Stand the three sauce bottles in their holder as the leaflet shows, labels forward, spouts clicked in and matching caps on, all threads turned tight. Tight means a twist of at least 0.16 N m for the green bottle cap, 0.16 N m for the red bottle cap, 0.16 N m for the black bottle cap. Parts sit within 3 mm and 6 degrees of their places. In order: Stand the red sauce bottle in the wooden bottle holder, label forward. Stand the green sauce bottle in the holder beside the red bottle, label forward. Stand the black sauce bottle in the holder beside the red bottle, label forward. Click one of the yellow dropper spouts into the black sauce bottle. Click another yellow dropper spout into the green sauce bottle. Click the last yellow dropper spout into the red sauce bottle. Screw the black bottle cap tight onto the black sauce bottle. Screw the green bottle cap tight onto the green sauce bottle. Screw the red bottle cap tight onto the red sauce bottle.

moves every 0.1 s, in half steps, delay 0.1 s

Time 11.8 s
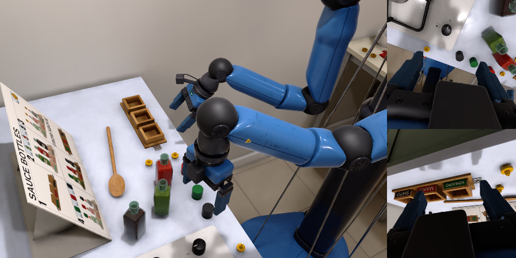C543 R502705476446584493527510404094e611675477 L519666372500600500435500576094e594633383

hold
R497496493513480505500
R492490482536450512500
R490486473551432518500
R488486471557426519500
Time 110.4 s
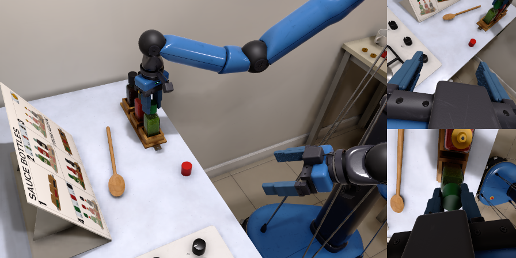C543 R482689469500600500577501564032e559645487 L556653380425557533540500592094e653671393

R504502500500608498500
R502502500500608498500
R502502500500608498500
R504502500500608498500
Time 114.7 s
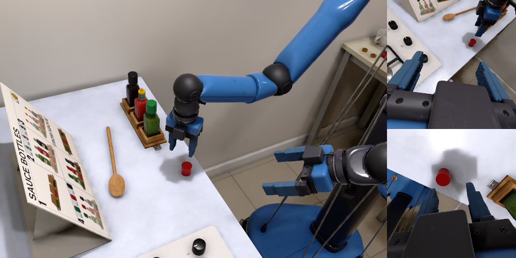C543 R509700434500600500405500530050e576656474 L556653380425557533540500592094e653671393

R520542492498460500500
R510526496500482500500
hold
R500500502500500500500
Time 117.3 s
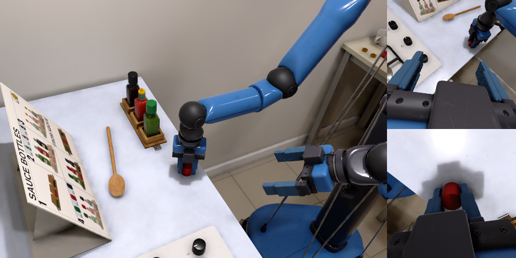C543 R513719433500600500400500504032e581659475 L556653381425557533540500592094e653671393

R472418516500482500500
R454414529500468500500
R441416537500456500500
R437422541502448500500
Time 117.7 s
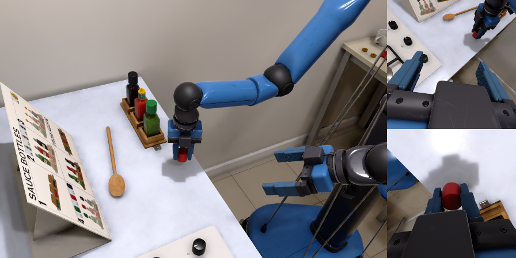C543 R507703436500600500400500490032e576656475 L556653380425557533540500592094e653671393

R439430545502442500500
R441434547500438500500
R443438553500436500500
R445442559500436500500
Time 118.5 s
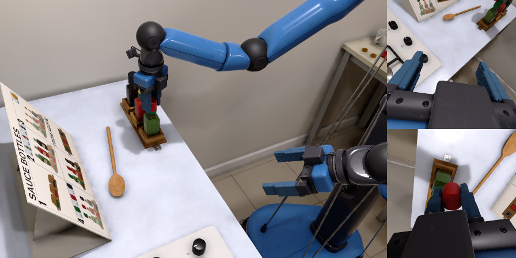C543 R482677461501600500447500415032e555639482 L556653380425557533540500592094e653671393

R469502598500454502500
R477514592500460500500
R485524570500470500500
R491528542502482502500
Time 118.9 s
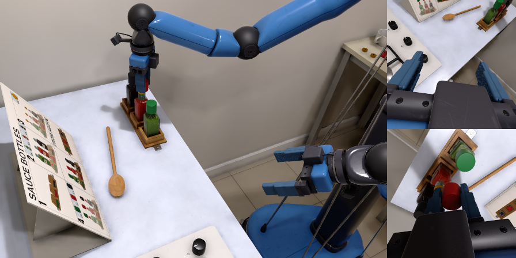C543 R474677484501600500483500401032e551636494 L556653381425557533540500592094e653671393

R496518518502492502500
hold
R500500500
R502500500
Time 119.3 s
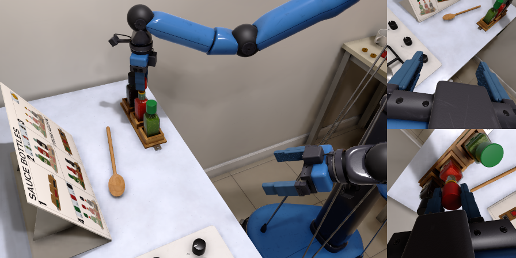C543 R473680487500600500489500401032e551637495 L556653380425557533540500592094e653671393

R502502500
R502514500
R500530500
R500536500
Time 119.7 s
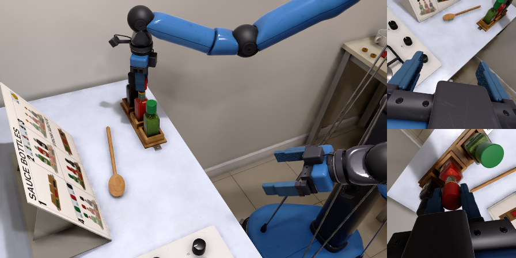C543 R473682487500600500489500401032e551637495 L556653381425557533540500592094e653671393

R500532500
R500518500
hold
R502504500
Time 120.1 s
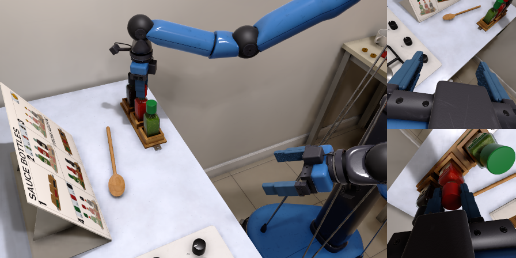C543 R473688487500600500488500401032e552638495 L556653380425557533540500592094e653671393

hold
R500504500500508498500
R500504500500546498500
R500504500500588500500
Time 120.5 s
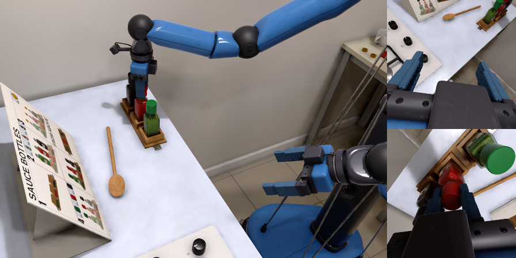C543 R473688487500600500486500401032e552638495 L556653380425557533540500592094e653671393

R500504500500608500500
R500504500500612500500
R500504500500612500500
R500504500500612500500
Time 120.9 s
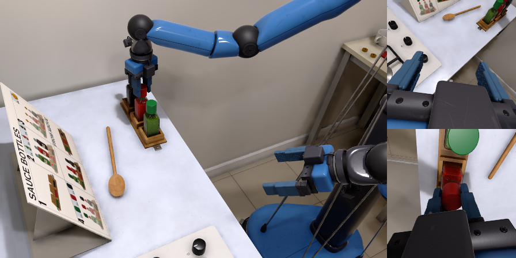C543 R473688487500600500423500436032e552638495 L556653380425557533540500592094e653671393

R500504500500610500500
R500504500500610500500
R500504500500612500500
R500504502500612500500
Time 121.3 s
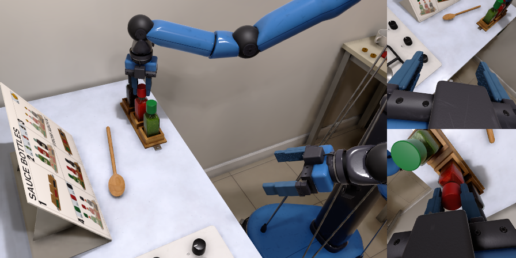C543 R473688487500600500401500514032e552638495 L556653380425557533540500592094e653671393

R500504502500612500500
R500504502500612500500
R502504502500612500500
R502504502500612500500
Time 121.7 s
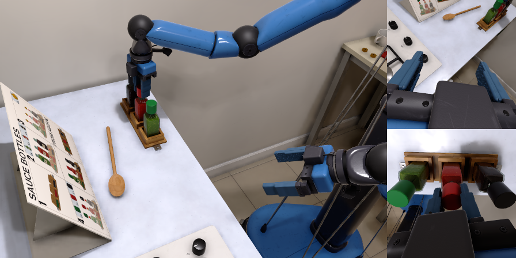C543 R473688487500600500445500583032e552638495 L556653380425557533540500592094e653671393

R502504500500612498500
R500504500500612498500
R502504500500610500500
R502504500500612500500
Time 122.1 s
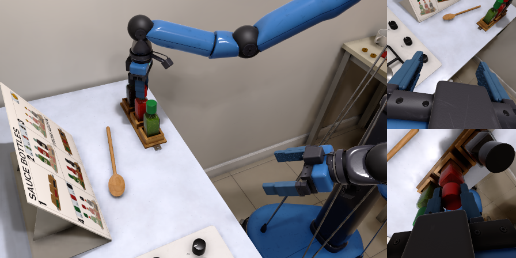C543 R473688487500600500526500597032e552638495 L556653380425557533540500592094e653671393

R502504500500612500500
R502504500500610498500
R502504500500610498500
R502504500500612500500
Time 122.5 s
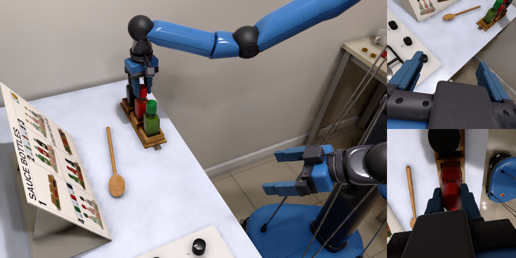C543 R473688488500600500589500546032e552638495 L556653380425557533540500592094e653671393

R502504500500612500500
R502504500500612500500
R502504500500612500500
R502504498500612498500
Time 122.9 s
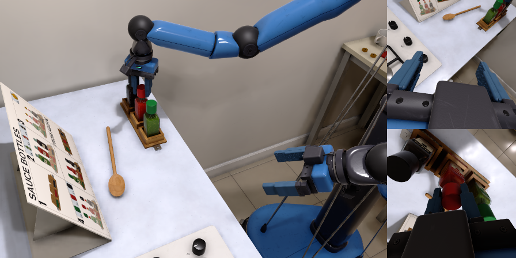C543 R473688488500600500593500464032e552638495 L556653380425557533540500592094e653671393

R500504498500612498500
R500504500500604500500
R502504500500564500500
R502504500500524500500
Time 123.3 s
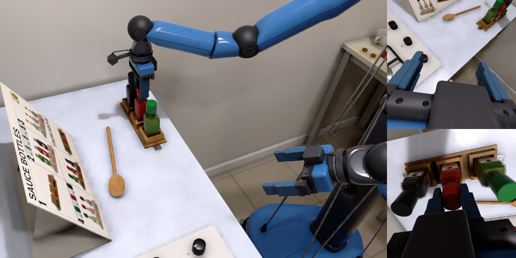C543 R473689487500600500538500407032e552638495 L556653381425557533540500592094e653671393

hold
hold
R500504500500500498512
hold
